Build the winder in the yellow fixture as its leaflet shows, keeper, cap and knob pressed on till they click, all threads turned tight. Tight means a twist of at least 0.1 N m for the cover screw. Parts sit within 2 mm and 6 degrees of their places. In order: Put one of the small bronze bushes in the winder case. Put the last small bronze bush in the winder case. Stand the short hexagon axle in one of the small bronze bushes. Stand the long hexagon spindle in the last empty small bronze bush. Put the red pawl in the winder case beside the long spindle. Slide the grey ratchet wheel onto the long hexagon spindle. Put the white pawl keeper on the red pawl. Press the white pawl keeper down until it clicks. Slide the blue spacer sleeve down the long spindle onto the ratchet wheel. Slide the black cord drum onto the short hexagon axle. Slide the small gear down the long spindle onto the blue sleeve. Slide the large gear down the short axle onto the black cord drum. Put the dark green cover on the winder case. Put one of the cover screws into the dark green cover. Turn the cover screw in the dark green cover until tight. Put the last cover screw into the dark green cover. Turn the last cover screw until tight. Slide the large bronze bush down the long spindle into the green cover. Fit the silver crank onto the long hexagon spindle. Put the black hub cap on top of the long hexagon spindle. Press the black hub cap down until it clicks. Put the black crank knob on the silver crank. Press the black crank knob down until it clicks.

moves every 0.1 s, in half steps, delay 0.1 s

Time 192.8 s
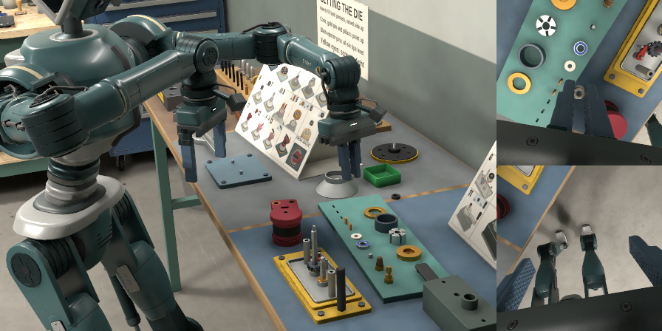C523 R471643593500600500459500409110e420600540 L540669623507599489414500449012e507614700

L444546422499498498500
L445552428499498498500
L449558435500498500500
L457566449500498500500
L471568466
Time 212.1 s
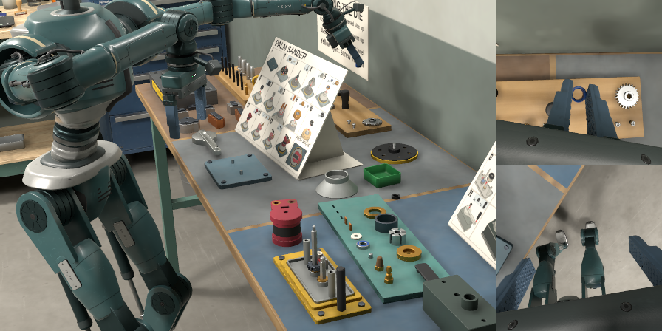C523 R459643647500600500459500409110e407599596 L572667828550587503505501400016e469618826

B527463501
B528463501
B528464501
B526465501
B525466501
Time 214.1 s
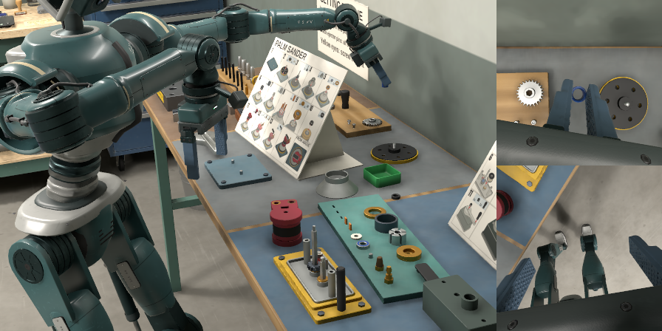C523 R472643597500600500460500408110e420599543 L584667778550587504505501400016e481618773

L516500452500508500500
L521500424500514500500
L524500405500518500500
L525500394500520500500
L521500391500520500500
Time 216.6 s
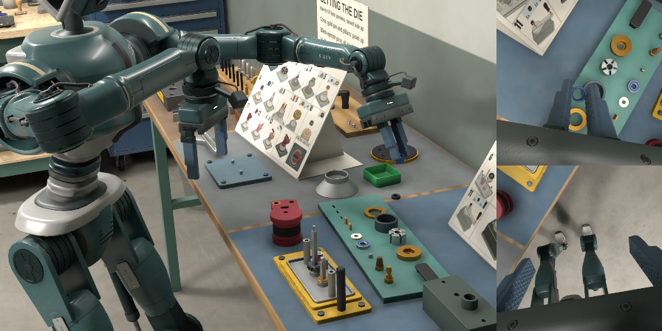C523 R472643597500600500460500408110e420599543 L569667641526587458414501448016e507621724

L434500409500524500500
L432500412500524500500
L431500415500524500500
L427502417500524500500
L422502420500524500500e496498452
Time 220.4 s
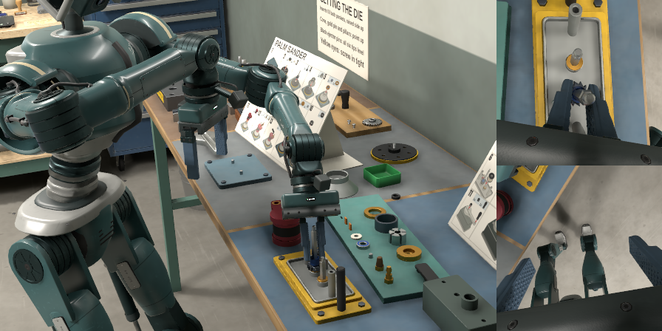C523 R472643597501600500460500408110e420599543 L519696591502586450400500496016e501636691

hold
L501502502500500500510
L501502502500500500507
hold
hold
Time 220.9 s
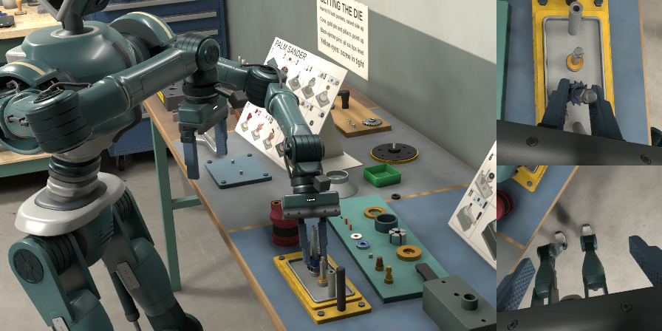C523 R472643597500600500460500408110e420599543 L519696591502586450400500496023e501636691

L500488500
L500466500
L500440500
L499416498
L511410507503498501500
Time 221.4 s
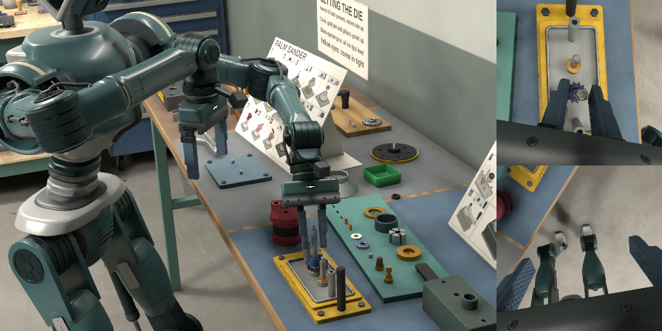C523 R472643597500600500460500408110e420599543 L519684591502586450400500496023e503630693

L533422525503490501500
L557444543503484501538
L573466560503480501500
L579484570503478501500
L579490574503476501500
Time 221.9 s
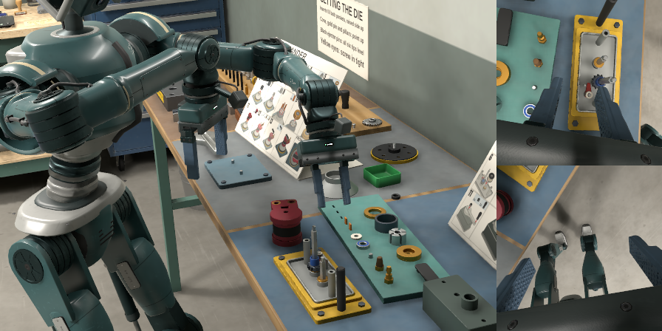C523 R472643597501600500460500408110e420599543 L533671602508588453401500483043e505623699

L576494576505476501500
L573498580505476501500
L571498584505474501500
L566500587503474501500
L562500589503472501500
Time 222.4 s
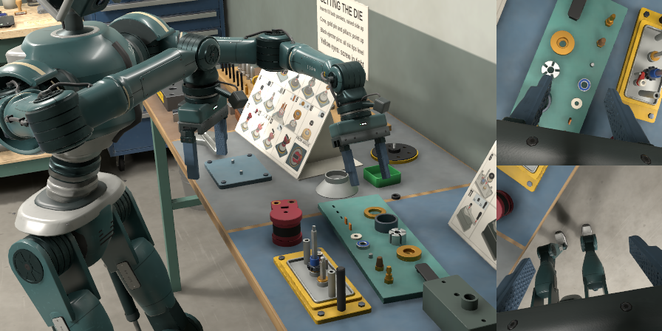C523 R472643597501600500460500408110e420599543 L553670624517590459408500461061e507621711

L559500591505472501500
L555500593505472501500
L552502595504472502500
L549502598504472502500
L545502599505472504500
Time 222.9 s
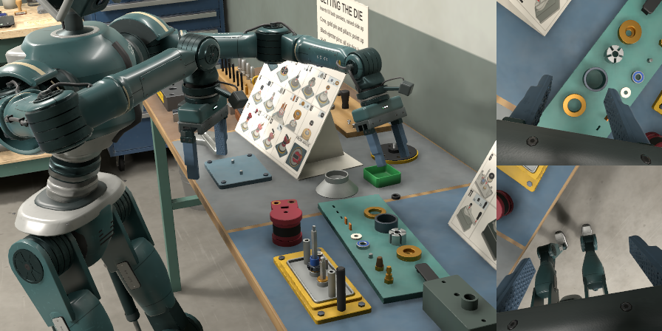C523 R472643597501600500460500408110e420599543 L568670650526591468422500438061e507620724

L541502601505470504500
L537502601504470502500
L532504604504470502500
L527504604502470503500
L523504604503470505500e490490538
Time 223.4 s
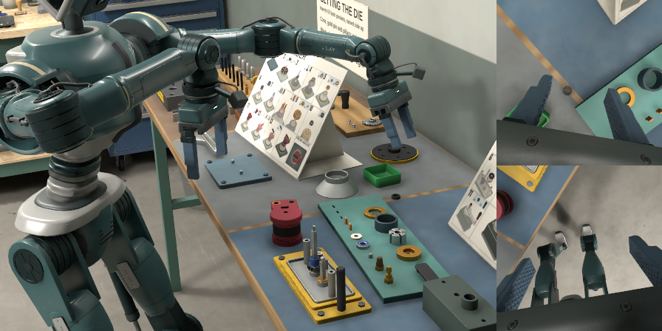C523 R472643597501600500460500408110e420599543 L579671681530593480445500417061e504619739

L519504606503470505500
L517504606502470503500
L513506608502472503500
L509504608503472505500
L502504607503470505500
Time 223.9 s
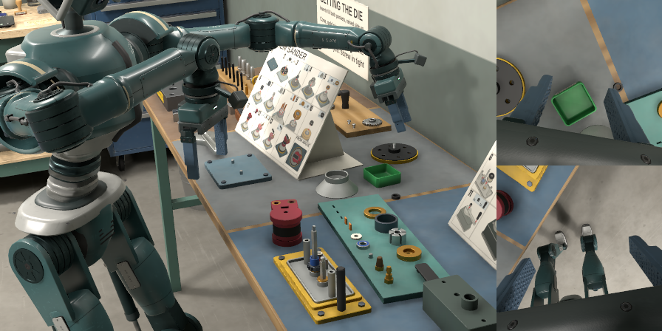C523 R472643597500600500460500408110e420599543 L583672710530595491470500405061e499618749

L497504608502470503500
L494506607502472503500
L493506608500472504500
L489506605500474504500
L483506607500474504500
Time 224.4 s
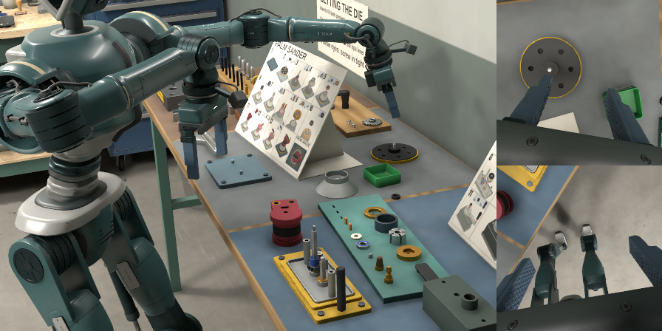C523 R472643597500600500460500408110e420599543 L582673737528596499494501400061e495618757

L479506604500474504500
L474506604500474504500
L471506602500474504500
L466504602500474504500
L464504601500476504500
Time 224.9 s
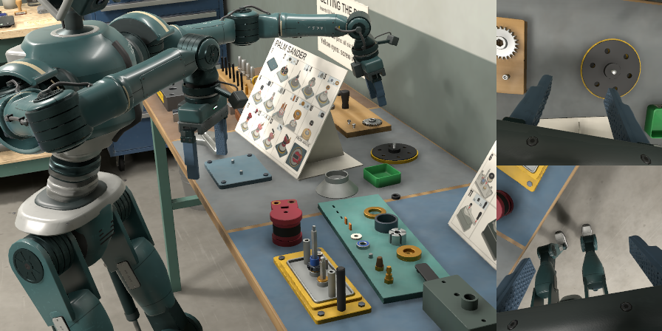C523 R472643597500600500460500408110e420599543 L575675765524597505519501402061e488618767

L461506594499478503500
L463506584499482503500
L467504567499486503500
L475504549501490502500
L486502529501494502500
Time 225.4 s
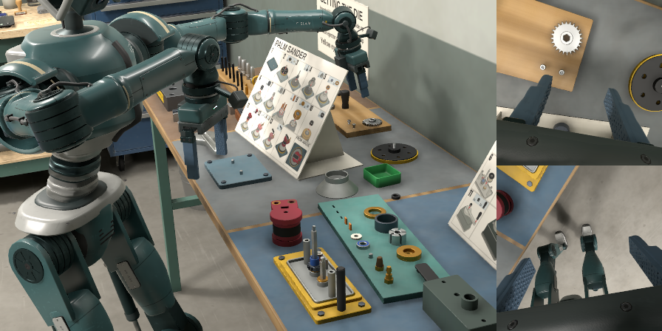C523 R472643597501600500460500408110e420599543 L565676788520598508536501407061e480618774

L495500512
hold
hold
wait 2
L499500498
hold
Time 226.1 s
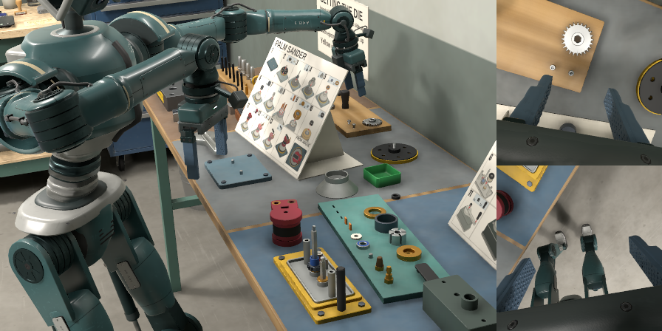C523 R472643597500600500460500408110e420599543 L564676790519598509537501407061e479618775

hold
hold
B499501500
B496505500
B492509500
L501500502 B488514500
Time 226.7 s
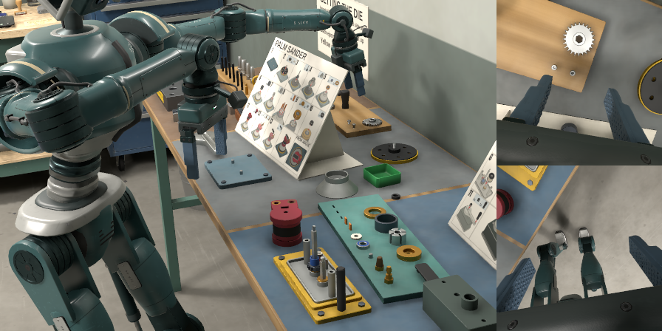C523 R472643598500600500460500408110e420599544 L564676792519598509537502407061e479618776

B485519500
B481523500
B478526500
B476529501
B473532501
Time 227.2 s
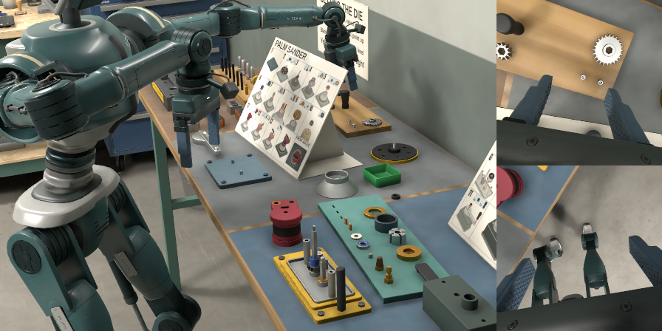C523 R467643613500600500460500408110e416599557 L559676806519598509537502407061e475618789

B471535500
B470536500
B470536500
B470536500
B470536500
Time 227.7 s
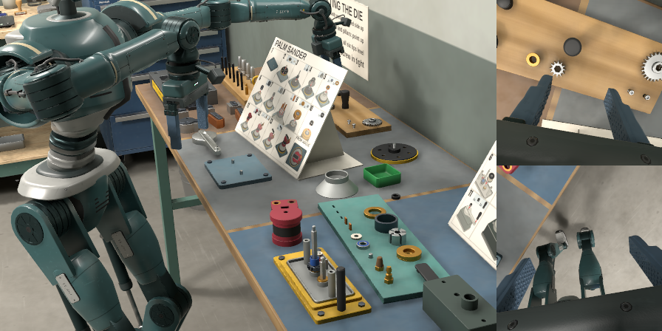C523 R460643637500600500460500408110e409599581 L552676831519598509537501407061e468618813

B470536501
B472534501
B474532500
B476529500
B478525500
